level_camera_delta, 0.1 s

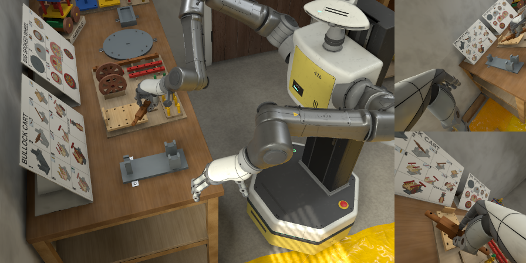R -227 1050 1076, -23 97 11, -88 -25 39, 6, tips 16 35 134, 17 66 135, 7 48 68, -11 47 60. L 33 881 590, 0 100 0, 100 0 -5, 104, tips 9 10 133, 25 -112 135, 7 -113 135, -11 -113 131. Base. Camera 1174, -3 74 67, 100 3 0

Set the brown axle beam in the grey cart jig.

R526495458500475502494t505539481i507463480m500500500r500499501 L500500500 B500500500
